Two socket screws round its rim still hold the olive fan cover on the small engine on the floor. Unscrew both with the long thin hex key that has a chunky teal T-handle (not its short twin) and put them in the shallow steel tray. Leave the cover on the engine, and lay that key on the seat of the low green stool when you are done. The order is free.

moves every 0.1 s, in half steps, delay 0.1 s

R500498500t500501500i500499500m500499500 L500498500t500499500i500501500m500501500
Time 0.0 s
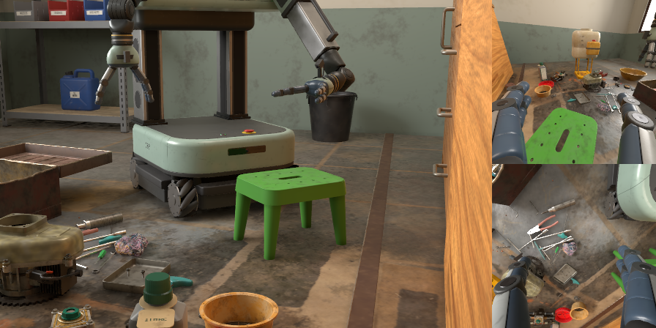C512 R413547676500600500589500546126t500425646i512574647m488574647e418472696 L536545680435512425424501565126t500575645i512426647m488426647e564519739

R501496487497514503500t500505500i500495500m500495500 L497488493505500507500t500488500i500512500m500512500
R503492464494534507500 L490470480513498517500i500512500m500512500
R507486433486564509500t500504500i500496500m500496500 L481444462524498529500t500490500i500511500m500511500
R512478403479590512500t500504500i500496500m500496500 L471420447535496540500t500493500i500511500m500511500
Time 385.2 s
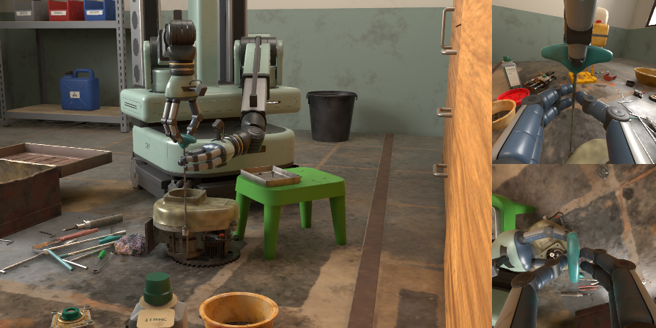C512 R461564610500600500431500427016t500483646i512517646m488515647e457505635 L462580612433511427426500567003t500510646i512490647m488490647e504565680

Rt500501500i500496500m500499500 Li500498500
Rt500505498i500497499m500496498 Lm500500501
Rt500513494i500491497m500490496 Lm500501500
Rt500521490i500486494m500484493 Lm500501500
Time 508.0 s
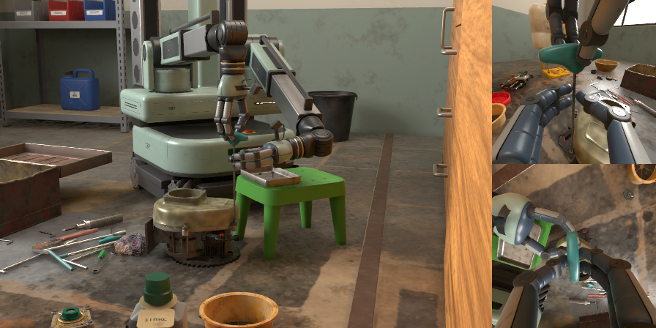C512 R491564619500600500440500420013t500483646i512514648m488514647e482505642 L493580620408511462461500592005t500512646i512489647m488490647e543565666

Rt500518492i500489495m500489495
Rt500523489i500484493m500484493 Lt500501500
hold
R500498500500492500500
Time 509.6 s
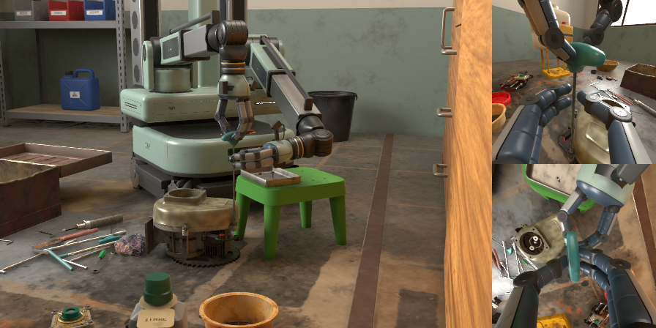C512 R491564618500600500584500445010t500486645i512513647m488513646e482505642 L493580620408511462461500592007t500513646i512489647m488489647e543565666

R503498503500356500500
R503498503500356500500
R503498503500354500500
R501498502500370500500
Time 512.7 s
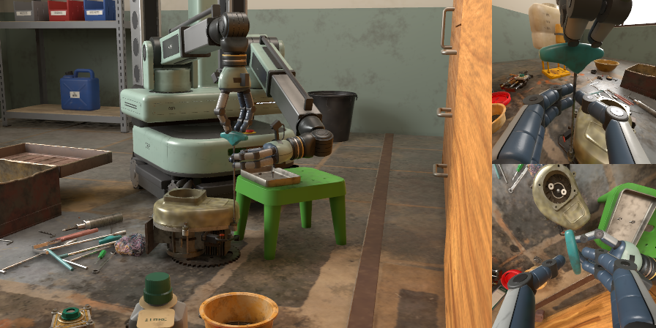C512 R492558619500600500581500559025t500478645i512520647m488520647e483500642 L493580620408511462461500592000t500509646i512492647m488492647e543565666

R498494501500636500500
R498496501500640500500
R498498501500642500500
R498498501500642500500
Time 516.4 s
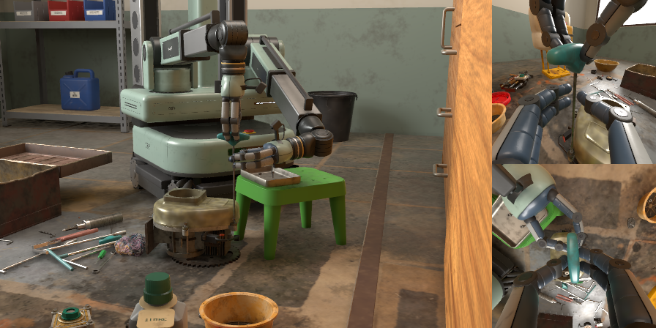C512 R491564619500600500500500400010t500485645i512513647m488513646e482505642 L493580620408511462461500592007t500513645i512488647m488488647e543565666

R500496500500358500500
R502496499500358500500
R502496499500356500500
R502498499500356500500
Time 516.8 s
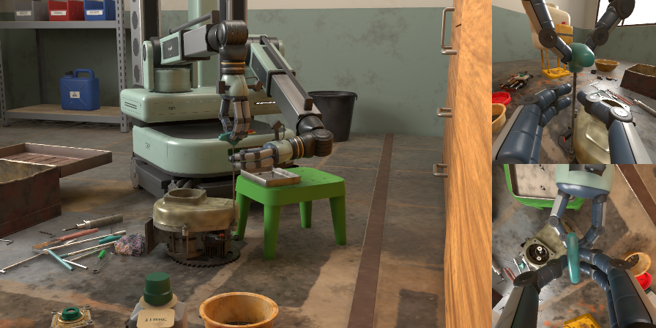C512 R491563619500600500572500431010t500485645i512513647m488513646e482505642 L493580620408511462461500592007t500513645i512488647m488488647e543565666

R503498501500356500500
R501498502500358500500
R501498502500358500500
R501498502500358500500
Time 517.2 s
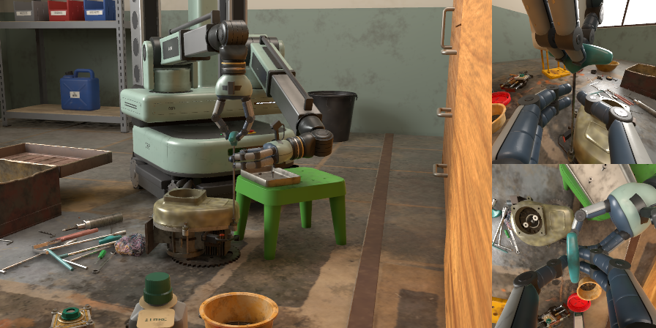C512 R491564619500600500600500494010t500485645i512513647m488513646e482505642 L493580620408511462461500592007t500513645i512488647m488488647e543565666

R501498502500356500500
R501498502498372501500
R501498502498402501500
R501498502498436501500
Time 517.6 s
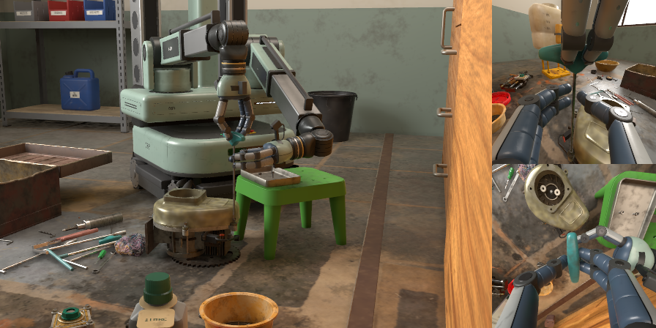C512 R491564619500600500576500565010t500485645i512513647m488513646e482505642 L493580620408511462461500592007t500513645i512488647m488488647e543565666

hold
hold
hold
hold
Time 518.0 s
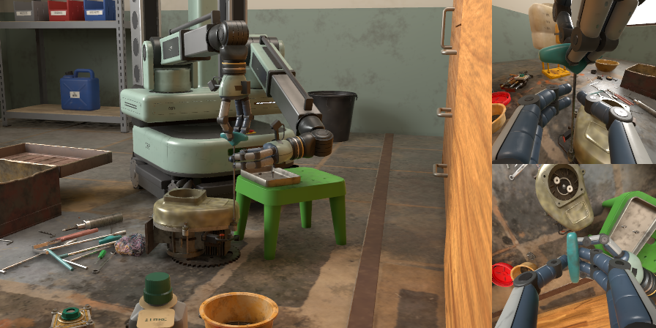C512 R491564619500600500561500579010t500485645i512513647m488513646e482505643 L493580620408511462461500592007t500513645i512488647m488488647e543565666

hold
R500494500 Lt500501500i500499500m500499500
R500492500 L500494500
R500490500 L500492500
R500488500 L500488500
R500486500500506500500 L500488500
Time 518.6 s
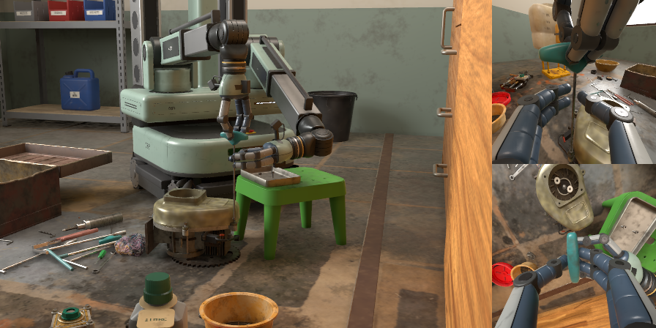C512 R491563619500600500561500579010t500485645i512513647m488513646e482504643 L493580620408511462461500592009t500514645i512488647m488488647e543565666

R500486500500516500500 L500486500
R499488498500548500500 L500488500
R497490499500576500500 L501488502
R497492499500584500500
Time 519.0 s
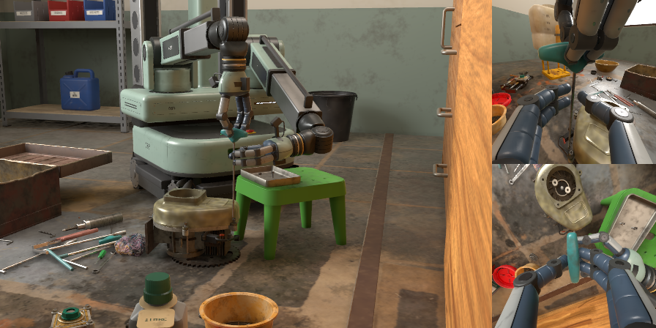C512 R491561619500600500568500573010t500485645i512513647m488513646e482503642 L493578620408511462461500592009t500514645i512488647m488487647e543563666

R497494499500574500500
R498496501500548500500 L500498500
hold
R500498500
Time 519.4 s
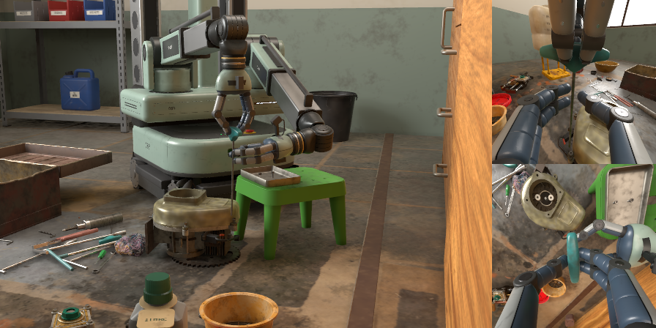C512 R491560619500600500593500537010t500485645i512513647m488513646e482502642 L493577620408511462461500592009t500514645i512488647m488487647e543563667

hold
hold
hold
L497498497
L494498496
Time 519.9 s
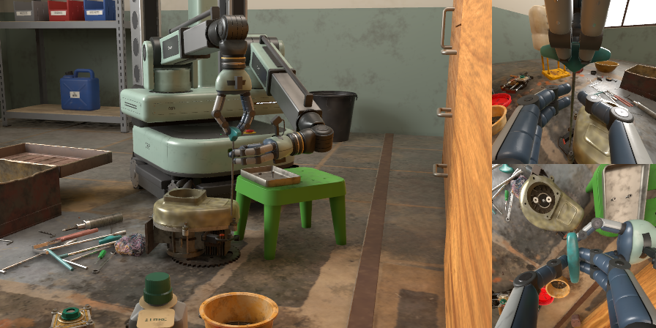C512 R491561619500600500593500536010t500485645i512513647m488513646e482502642 L493577620408511462461500592009t500514645i512488647m488487647e543563666

L494498496
hold
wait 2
Lt500496500i500505500m500506500
hold
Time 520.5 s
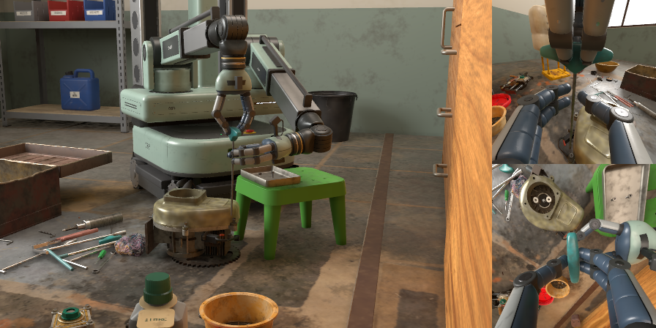C512 R491561619500600500593500536010t500485645i512513647m488513646e482502642 L492577619408511462461500592009t500514645i512488647m488488647e543563666

Lt500496500i500505500m500506500
Lt500495500i500505500m500503499
Lt500496498i500503498m500504498
Lt500492495i500506496m500508496
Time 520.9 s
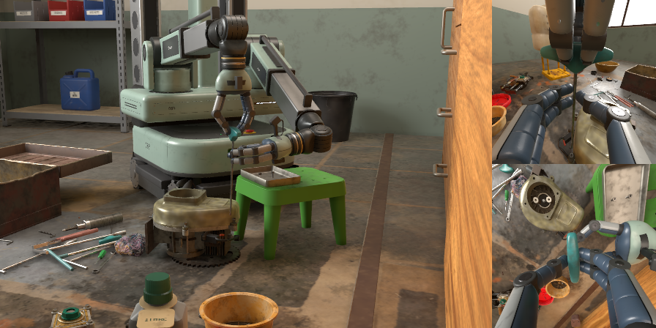C512 R491561619500600500593500536010t500485645i512513647m488513646e482502642 L492577619408511462461500592001t500510646i512492647m488492647e543563666

Lt500488494i500510495m500511495
Li500509496
hold
hold
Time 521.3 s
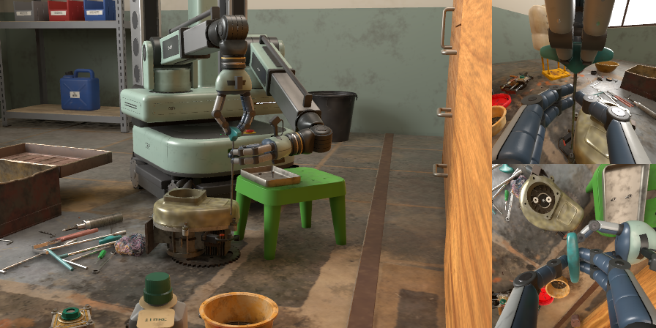C512 R491561619500600500593500536010t500485645i512513647m488513646e482502642 L492577619408511462461500592000t500509645i512492646m488493647e543563666

Rt500511496i500492497m500491497
R500494500t500499500i500499500m500499500
R500488500t500498500i500502500m500502500
R500480500t500496500i500504500m500504500
R500468500t500494499i500508499m500507499 L500498500
R498462501500502500500t500495500
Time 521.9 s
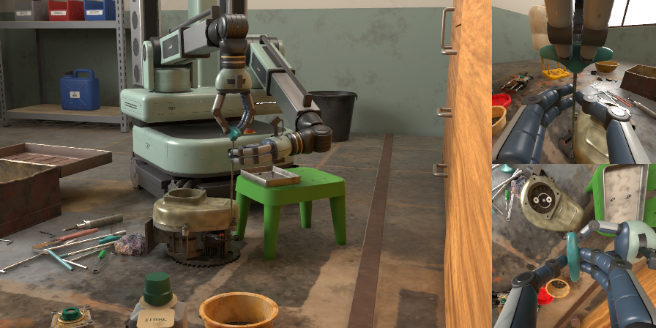C512 R491559619500600500593500536017t500482645i512516647m488516647e482500642 L492577619408511462461500592000t500509645i512492646m488493647e543563666

R492464497500510500500t500497500i500504500m500504500
R484468491500522500500
R465470477498546501500
R445472463496570501500 L500496500
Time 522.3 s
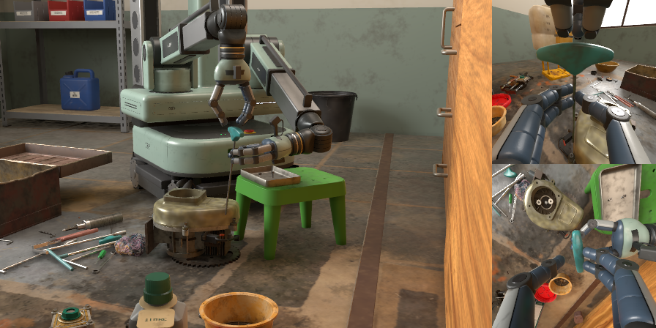C512 R490554618500600500595500531026t500478645i512521647m488521647e481497642 L492577619408511462461500592000t500509645i512492646m488493647e543563666

R428486451494592502500 L500488500
R416504444494608502500 L500474500
R411528442495618504500 L502448499501496497500
R415548445496622506500 L504422500504492494500
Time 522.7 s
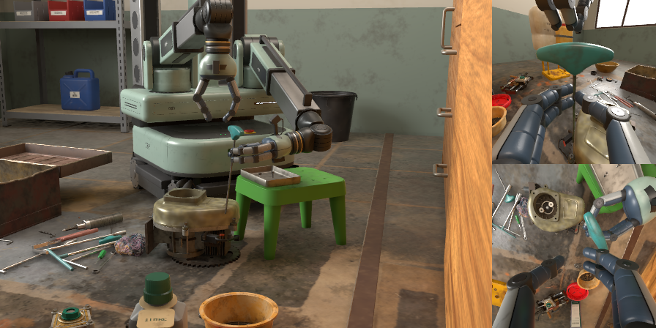C512 R480551611499600498599501486026t500478645i512521647m488521647e473495636 L492576619408511462461500592000t500509645i512492646m488493647e543562666

R426568458496622506500 L514392508509484486500
R439586470497622508500 L523378515517474476500
R456598485497622508500 L530392523523464470500
R471608496498622507500 L535418529527458464500
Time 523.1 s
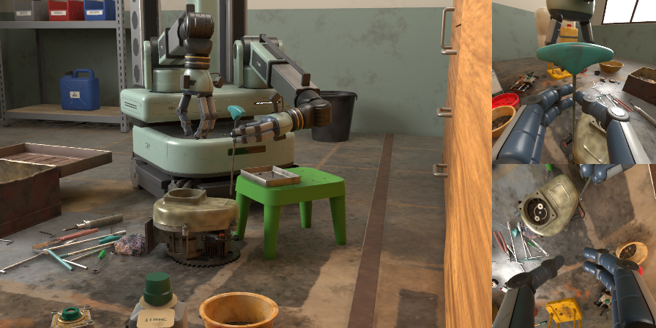C512 R466564603493600499560503420026t500478645i512521647m488521647e464507627 L495559620414522454452498588000t500509645i512492646m488493647e541538674

R480612503499622509500 L538444532531454463500
R484614508501624508500 L541458534531452463500
R489614511503624507500 L541470536533450464500
R492614514502624506500 L544478537533450468500
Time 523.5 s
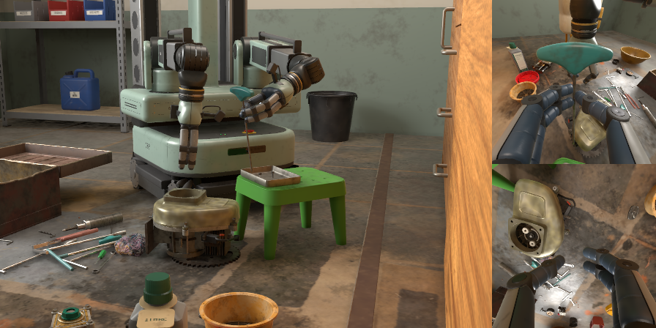C512 R462582603490599505495505400026t500478645i512521647m488521647e463523624 L501551625435547440431496572000t500509645i512492646m488493647e535519687

R495608515504622505500 L545490540535448474500
R497598514504622505500 L551500543537446479500
R498576511505614502500 L554514546537446486500
R497552510505602502500 L555522548538444492500
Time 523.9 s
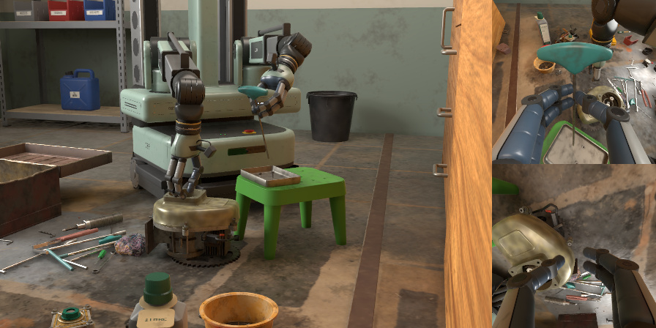C512 R461600606494599514432506427026t500478645i512521647m488521647e460537622 L509550632462567437413495548000t500509645i512492646m488493647e528510695

R498528505504578500500 L558530551538444494500
R499512503503554501500 L558534551539442496500
L558536551539442496500
R500500500500514500500 L558536551538442498500
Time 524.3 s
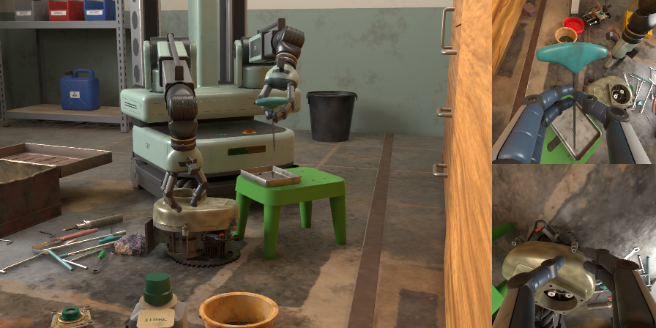C512 R461605607500598517408506462026t500478645i512521647m488521647e457541621 L519556640483581445402491517000t500509645i512492646m488493646e526508699

R500498500500504500500 L558536551538442498500
L558536551538442498500
L557540549540444498500
L557544547540444499500
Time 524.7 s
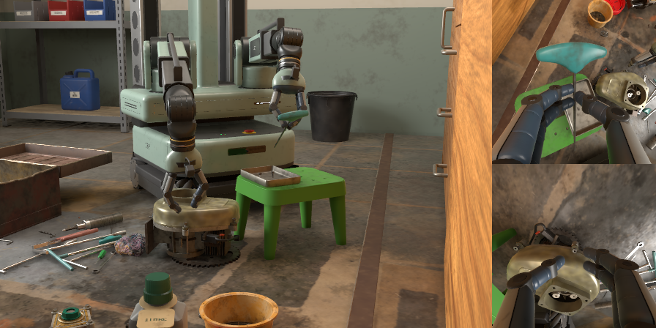C512 R461605607500598517406506465026t500478645i512521647m488521647e457541621 L528561648497591458401491487000t500509645i512492646m488493646e526508698

L557556547542446503500
L554568546541448508500
L551584543544450515500
L547594540542452520500
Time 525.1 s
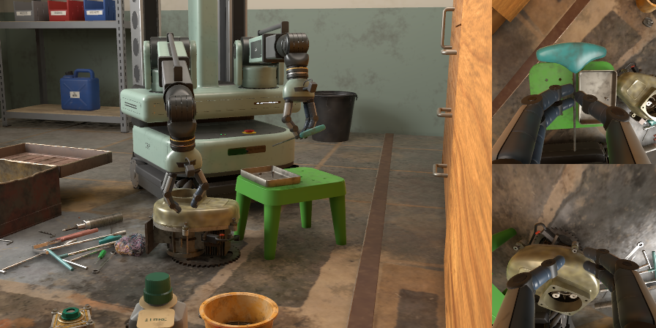C512 R461605607500598517407506465026t500478645i512521647m488521647e457541621 L538572657505599484412497453000t500509645i512492646m488493646e532514690

L541590534538460522500t500489494m500508496
L532578528531468520500
L522558519523476515500
L514538514515484511500
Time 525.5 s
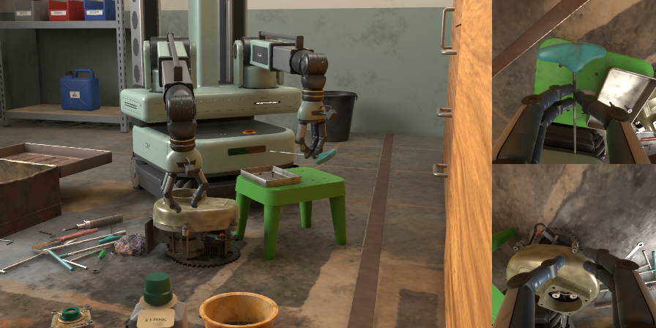C512 R461605607500598517407506465026t500478645i512521647m488521647e457541621 L544586662496600503424499435000t500509645i512492646m488493646e540523685

L507520508
hold
hold
hold
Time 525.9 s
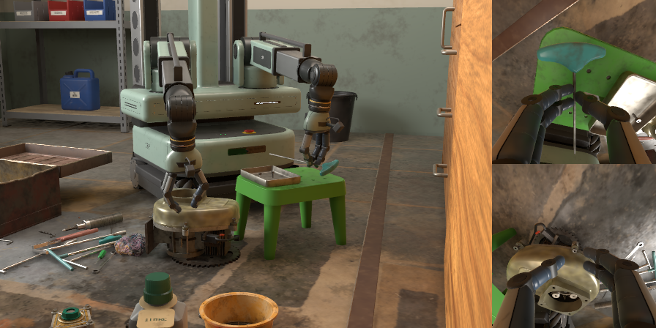C512 R461605607500598517407506465026t500478645i512521647m488521647e457541621 L546591664490599509429500430000t500509645i512492646m488493646e545528683

R500502500 L500502500498500501500
R501508502t500505499i500496499m500495499 L501504502494502502500
R500518504t500503500i500497500m500497500 L499510503490502506500
R500528504t500507498i500494498m500494498 L498516505482504509500
R498536505t500499500i500501500m500501500 L498520505478506510500
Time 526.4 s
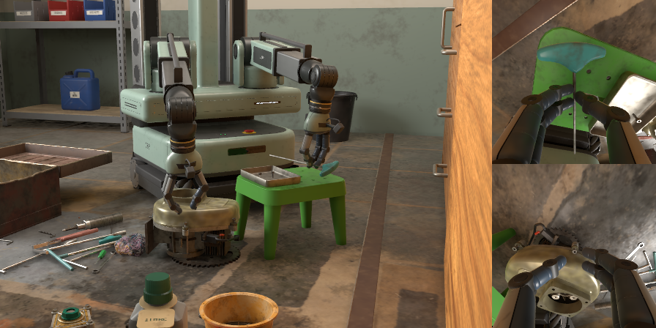C512 R461607607500598517407506465020t500481645i512519646m488518646e457543621 L546592664488599506428496431000t500509645i512492646m488493646e546529686

R498538505t500499501i500501501m500501501 L496520506476506511500
R498530507m500502501 L497516503480504510500
R500520504 L497512503486502508500
R499510503 Li500509496m500507498
